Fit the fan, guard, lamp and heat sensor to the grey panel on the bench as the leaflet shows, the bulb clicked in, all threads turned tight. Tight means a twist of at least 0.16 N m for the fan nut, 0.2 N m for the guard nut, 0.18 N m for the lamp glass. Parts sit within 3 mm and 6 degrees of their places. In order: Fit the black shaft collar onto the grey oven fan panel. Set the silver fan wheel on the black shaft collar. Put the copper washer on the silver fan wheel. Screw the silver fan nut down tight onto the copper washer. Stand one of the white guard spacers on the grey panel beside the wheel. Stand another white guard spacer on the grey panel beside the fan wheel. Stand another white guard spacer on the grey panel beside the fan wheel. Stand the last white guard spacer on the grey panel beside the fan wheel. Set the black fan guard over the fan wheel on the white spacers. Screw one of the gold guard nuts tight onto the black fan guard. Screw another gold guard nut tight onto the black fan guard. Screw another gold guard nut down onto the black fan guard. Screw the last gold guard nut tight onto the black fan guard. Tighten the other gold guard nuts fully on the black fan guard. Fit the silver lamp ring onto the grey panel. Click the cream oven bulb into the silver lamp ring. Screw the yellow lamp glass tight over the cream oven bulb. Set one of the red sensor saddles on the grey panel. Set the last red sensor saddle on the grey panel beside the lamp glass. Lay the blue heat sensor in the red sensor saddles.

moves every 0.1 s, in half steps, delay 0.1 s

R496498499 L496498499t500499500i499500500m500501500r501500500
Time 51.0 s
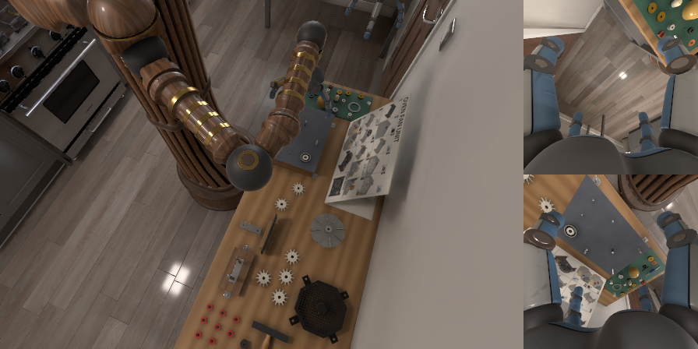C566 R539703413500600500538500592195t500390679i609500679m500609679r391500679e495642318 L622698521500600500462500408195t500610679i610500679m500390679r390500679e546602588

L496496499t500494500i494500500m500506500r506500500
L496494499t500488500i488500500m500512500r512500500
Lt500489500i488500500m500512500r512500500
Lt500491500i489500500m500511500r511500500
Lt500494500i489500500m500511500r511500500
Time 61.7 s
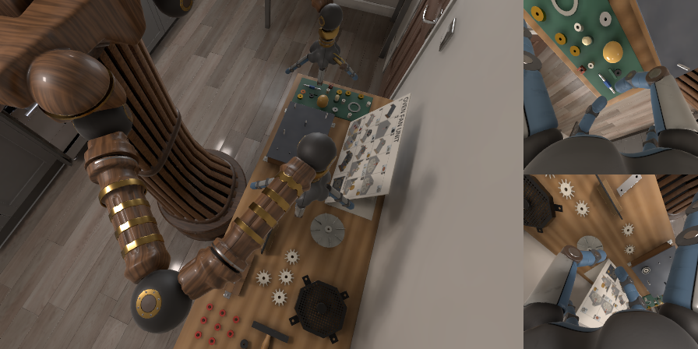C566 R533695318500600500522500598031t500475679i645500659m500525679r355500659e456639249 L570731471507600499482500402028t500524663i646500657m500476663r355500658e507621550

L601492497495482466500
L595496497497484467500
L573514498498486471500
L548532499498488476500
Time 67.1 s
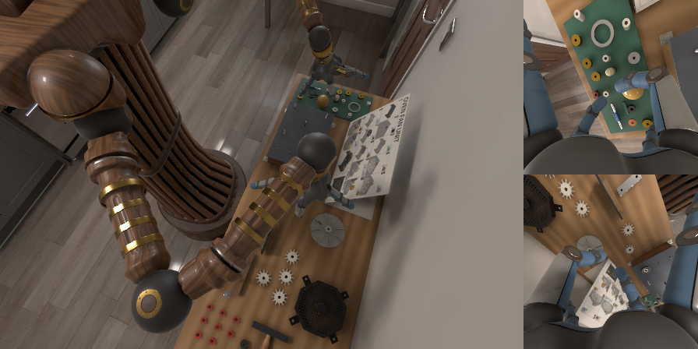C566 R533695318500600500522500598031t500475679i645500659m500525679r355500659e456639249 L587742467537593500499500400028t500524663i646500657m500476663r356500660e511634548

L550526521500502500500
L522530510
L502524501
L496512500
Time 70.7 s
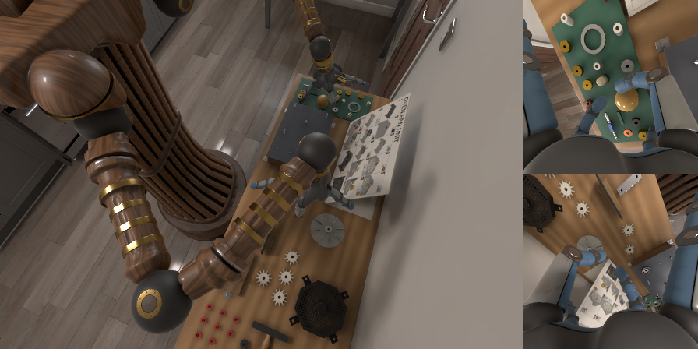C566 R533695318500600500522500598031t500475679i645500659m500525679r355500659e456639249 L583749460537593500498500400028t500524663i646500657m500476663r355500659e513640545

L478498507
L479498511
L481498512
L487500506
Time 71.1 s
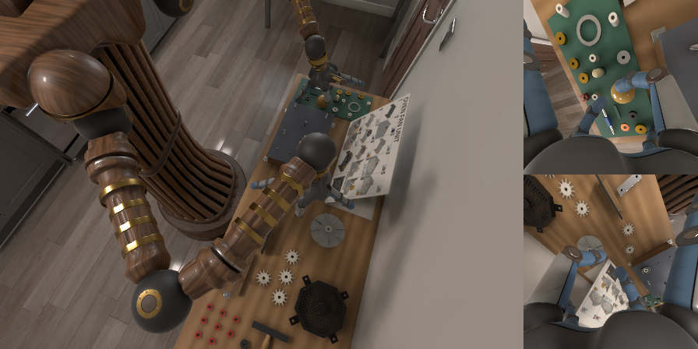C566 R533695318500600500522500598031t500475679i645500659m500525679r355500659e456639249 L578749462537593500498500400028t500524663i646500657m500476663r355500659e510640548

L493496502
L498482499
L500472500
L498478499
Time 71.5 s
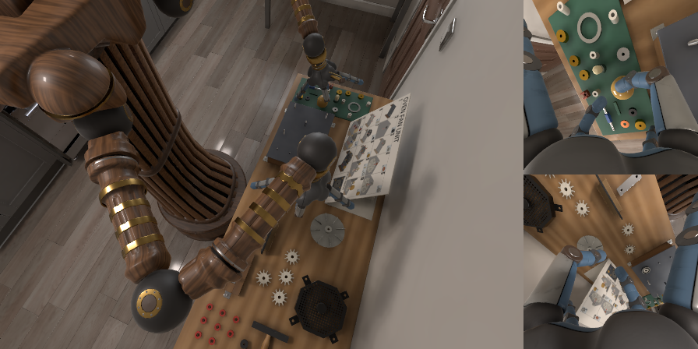C566 R533695318500600500522500598031t500475679i645500659m500525679r355500659e456639249 L578747462537593499498500400028t500524663i646500657m500476663r355500659e510639548

hold
hold
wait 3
L499500502
hold
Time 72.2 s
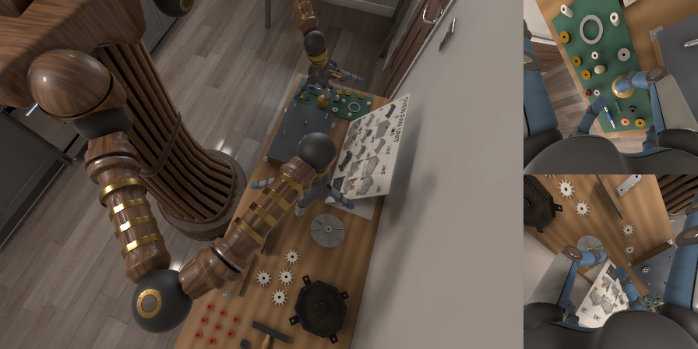C566 R533695318500600500522500598031t500475679i645500659m500525679r355500659e456639249 L578745462537593500498500400028t500524663i646500657m500476663r355500659e510637549

hold
L496498500
L484496503500496504500
L468492505500492511500
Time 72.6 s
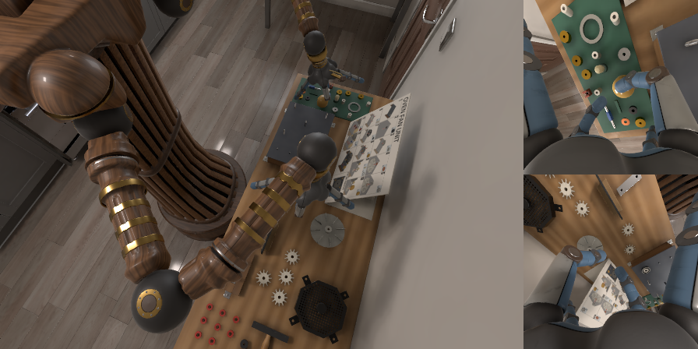C566 R533695318500600500522500598031t500475679i645500659m500525679r355500659e456639249 L577745463535594500499500400028t500524663i646500657m500476663r355500659e510637549

L454490509498488516500
L444490513498484523500
L444488513499482525500
L449490511498484523500
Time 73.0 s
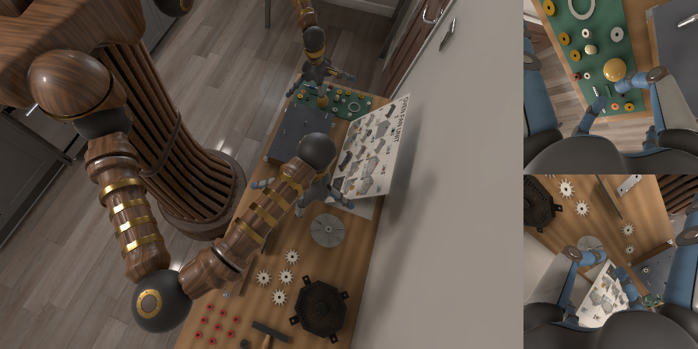C566 R533695318500600500522500598031t500475679i645500659m500525679r355500659e456639249 L567744465523597502509500400028t500524663i646500657m500476663r355500659e508635550

L456500509497486518500
L467510509499490515500
L479516505498494510500
L491518501
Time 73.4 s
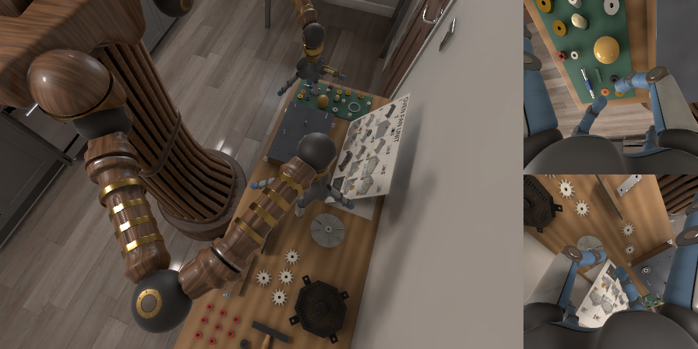C566 R533695318500600500522500598031t500475679i645500659m500525679r355500659e456639249 L558745467511599502518500402028t500524663i646500657m500476663r355500659e507634552

L496512499
L498504499
hold
hold
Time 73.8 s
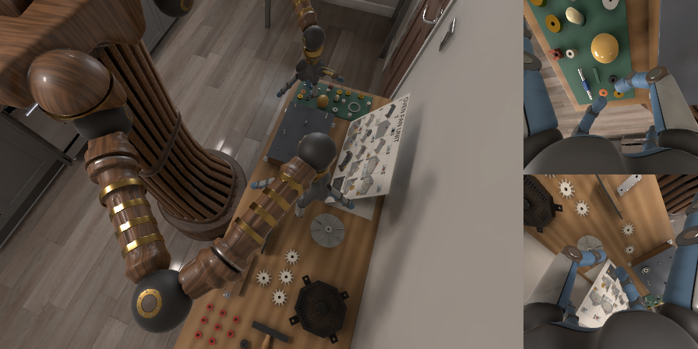C566 R533695318500600500522500598031t500475679i645500659m500525679r355500659e456639249 L558747467510600501519500402028t500524663i646500657m500476663r355500659e507636551

hold
L496520499
L496544499501502498500
L498558499
L498558499
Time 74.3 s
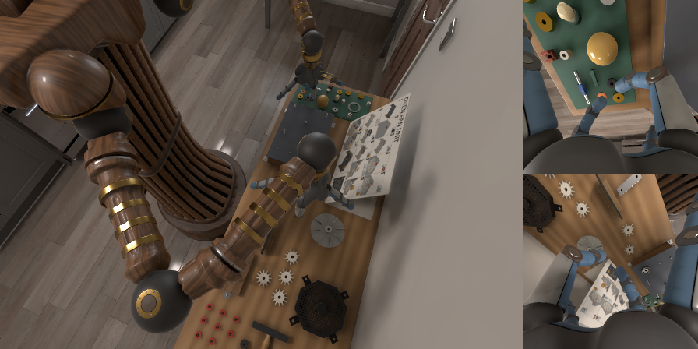C566 R533695318500600500522500598031t500475679i645500659m500525679r355500659e456639249 L558754467510599502518500402028t500524663i646500657m500476663r355500659e507639551

L496546500
L497530501
L498514499
L498504499
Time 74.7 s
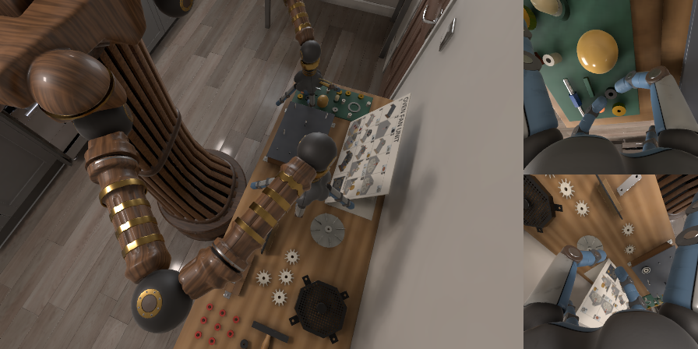C566 R533695318500600500522500598031t500475679i645500659m500525679r355500659e456639249 L558763467510599502518500402027t500523662i646500657m500476662r355500659e508646549

Lt500496501m500504501r499500499
hold
Lt500496501
Lt500496500m500504500
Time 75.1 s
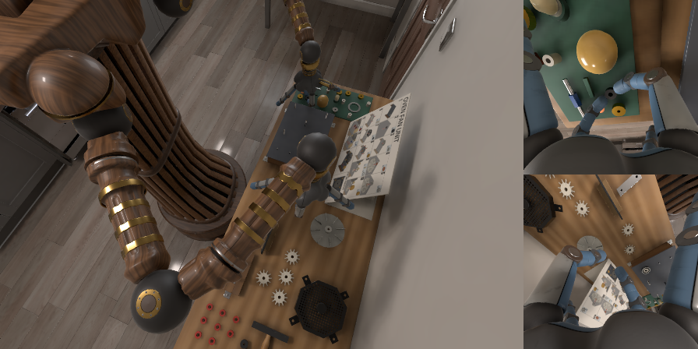C566 R533695318500600500522500598031t500475679i645500659m500525679r355500659e456639249 L558763467510599502518500402021t500520662i646500657m500479662r356500659e508646549

Lt500496500m500505500
Lt500501500m500500501
Lt500499499i497500503m500503498r500500499
Li493500506r503500503
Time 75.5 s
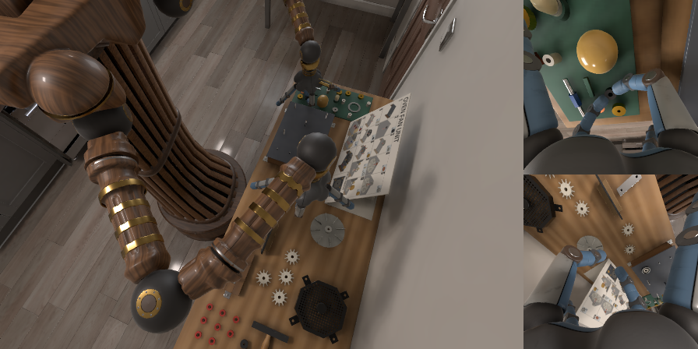C566 R533695318500600500522500598031t500475679i645500659m500525679r355500659e456639249 L558763467510599502518500402018t500518662i646500658m500481662r357500660e508646549

Li493500506r505500504
L498500499i493500506r504500503
Li493500505r504500503
Lr505500504
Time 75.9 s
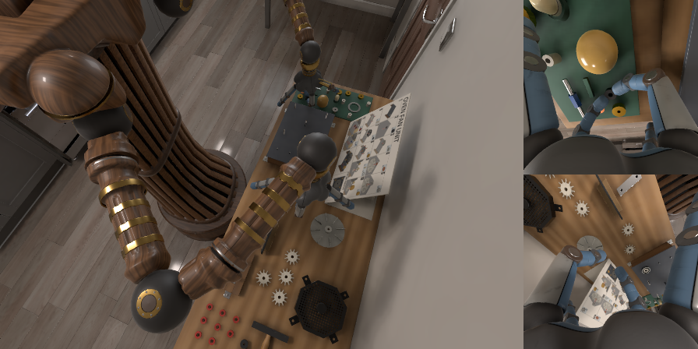C566 R533695318500600500522500598031t500475679i645500659m500525679r355500659e456639249 L558763467510599502518500402017t500518662i640500663m500481661r362500665e508646549

Li496500503r506500504
L498486499i495500503r504500502
L498460499i494500504r501500500
L495428490500506500500t500498499i496500503r503500502
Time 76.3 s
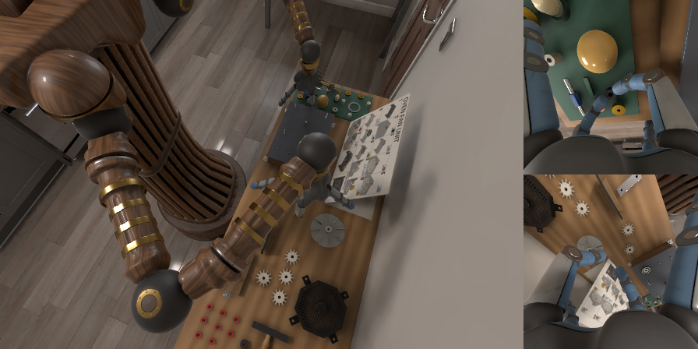C566 R533695318500600500522500598031t500475679i645500659m500525679r355500659e456639249 L558759467511599502518500402018t500518662i631500669m500481662r368500668e508644550

L491404473500516500500i496500502r505500503
L488402446502524501500
L484418417502528501500i499500500
L481440397500528500500i499500501
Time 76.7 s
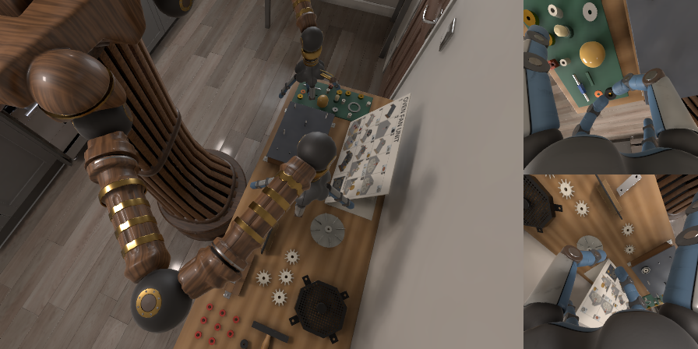C566 R533695318500600500522500598031t500475679i645500659m500525679r355500659e456639249 L555740456511599501502500400017t500518662i627500671m500481662r373500671e513630546

L481456386499528502500e563494429
L479466385499528502500
L479470390500526500500
R496498500501500498500 L480480405500522500500
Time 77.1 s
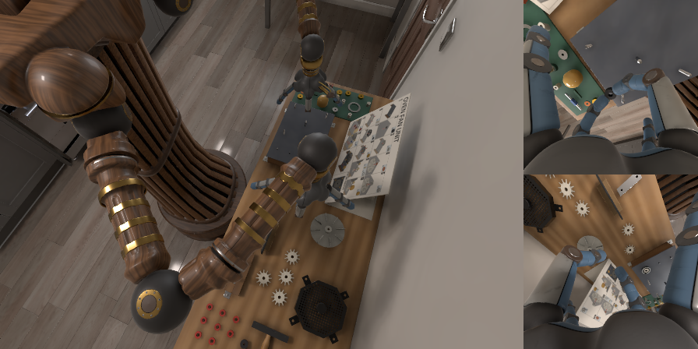C566 R533695318499600500522500598031t500475679i645500659m500525679r355500659e456639249 L552732431510599499481501402017t500518662i627500672m500481662r373500671e526628529

L484494423500520500500
R497498501 L487510450498514499500
L493520478498506499500
L499518497
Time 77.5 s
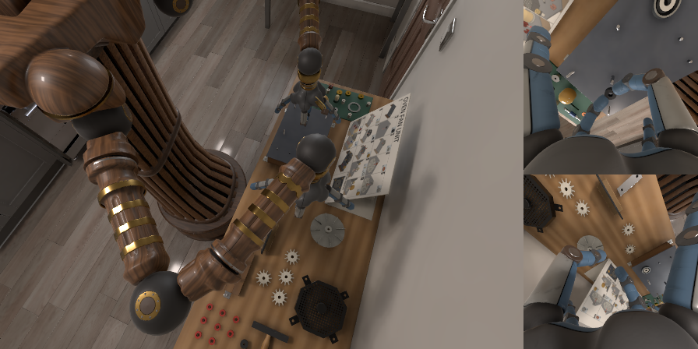C566 R533695318500600500522500598031t500475679i645500659m500525679r355500659e456639248 L549733419510599498471501404017t500518662i627500672m500481662r373500671e532629520

L499510502
hold
hold
hold
hold
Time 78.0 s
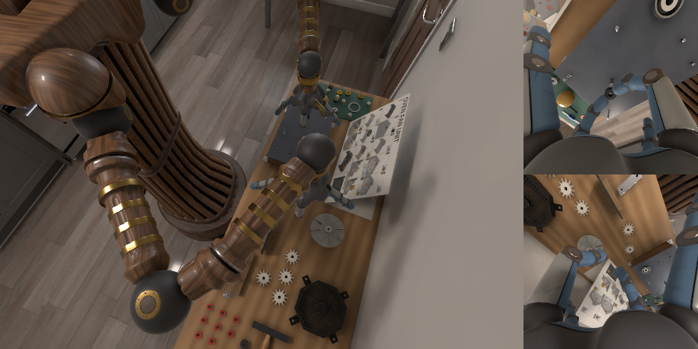C566 R533695318500600500522500598031t500475679i645500659m500525679r355500659e456639248 L549735419510599497471500404017t500518662i627500672m500481662r373500671e532631519

hold
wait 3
L497502501
L499506502
L499508502
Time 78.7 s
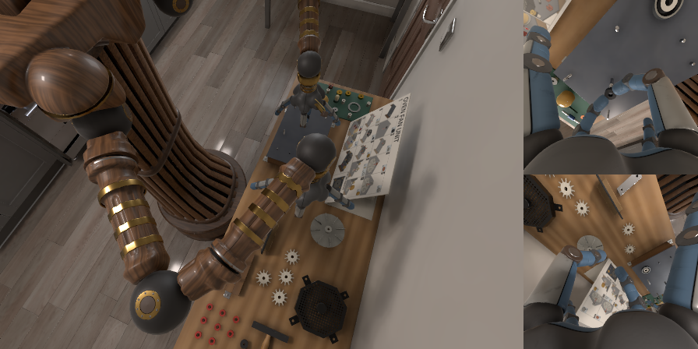C566 R533695318500600500522500598031t500475679i645500659m500525679r355500659e456639248 L549735419510599497471500404017t500518662i627500672m500481662r373500671e532632519

L499510502
L499510502
L499510502
L499510502
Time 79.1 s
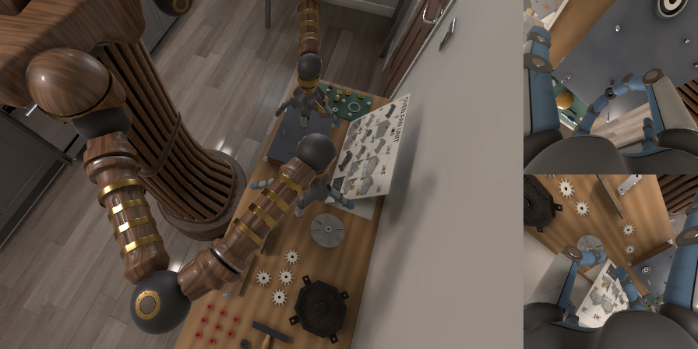C566 R533695318500600500522500598031t500475679i645500659m500525679r355500659e456639248 L550738419510599497471500404017t500518662i627500672m500481662r373500671e532633519

L497510501
L497510501
L497510501
L497510501
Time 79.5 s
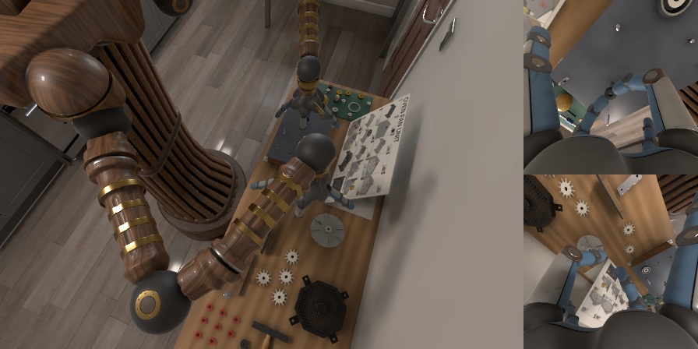C566 R533695318500600500522500598031t500475679i645500659m500525679r355500659e456639248 L550740419510599497471500404017t500518662i627500672m500481662r373500671e533634519

L497510501
L499510502
L499510502
L497510501
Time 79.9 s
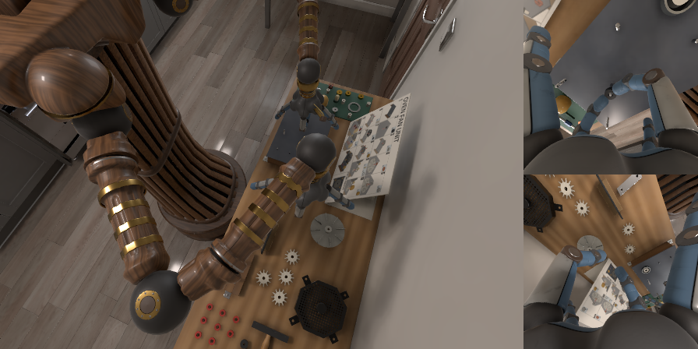C566 R533695318500600500522500598031t500475679i645500659m500525679r355500659e456639248 L550742419510599497471500404017t500518662i627500672m500481662r373500671e533636519

L497510501i501500499m500502499
L497510501
L497512501i500500499
L497510501i499500500
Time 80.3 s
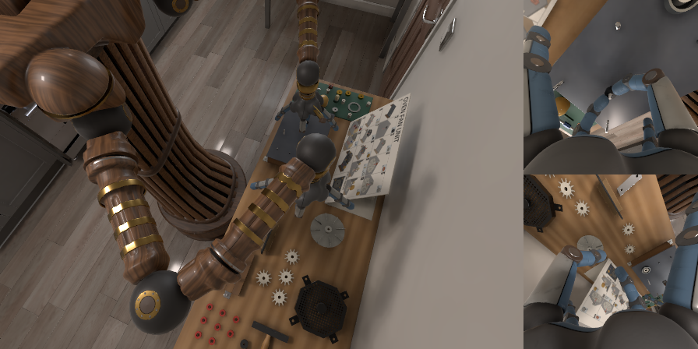C566 R533695318500600500522500598031t500475679i645500659m500525679r355500659e456639248 L550745419510599497471500404016t500518662i627500671m501482661r373500671e533638518

L497510501
L497510501
L497512501
L499512502
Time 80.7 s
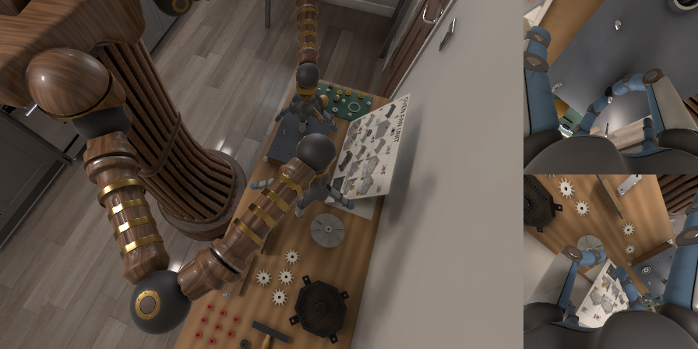C566 R533695318500600500522500598031t500475679i645500659m500525679r355500659e456639248 L550747419510599497471500404016t500518662i626500672m501482661r373500671e533640518

L499510502m499502500
L497510501m499501500
L497496501m499501501
hold
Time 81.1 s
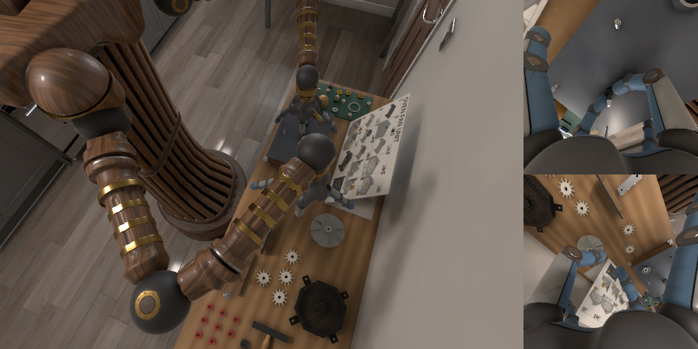C566 R533695318500600500522500598031t500475679i645500659m500525679r355500659e456639248 L550749419510599497471500404016t500518662i626500672m500482661r373500671e533640518

hold
L499500502t500498499m500502499
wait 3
L500502500
hold
L499502502
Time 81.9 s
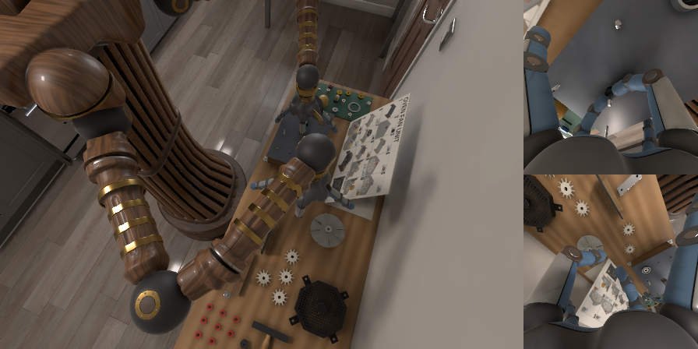C566 R533695318500600500522500598031t500475679i645500659m500525679r355500659e456639248 L550749419510599497471500404015t500517661i626500672m500482661r373500671e533640518

L499502504
L497502503
L497502503
L495502502
L496502500
hold
